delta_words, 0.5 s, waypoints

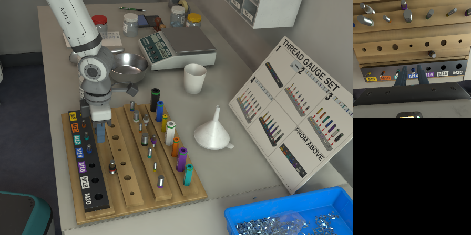R -139 691 746, 0 100 0, 31 0 -95, 25. Base. Camera 782, 7 63 77, 99 -10 0

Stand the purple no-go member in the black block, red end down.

R right 112 up 16 away 43 tipaway 0
